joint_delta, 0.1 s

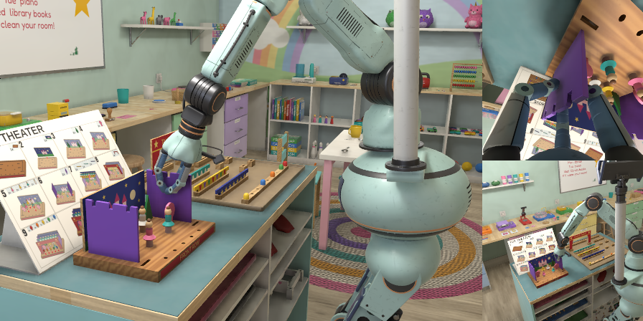R joints -41 39 104 -49 20 -3, 459 347 106, 38 5 -92, 1 100 6, 1, tips 0 -14 146, 6 2 145, -5 3 146. Torso joints 309. Base. Camera -120 1361 476, 35 -90 -25, -93 -36 2

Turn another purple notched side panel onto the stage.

R500504500492497508522t500521487i474486478m527484476 B500500500
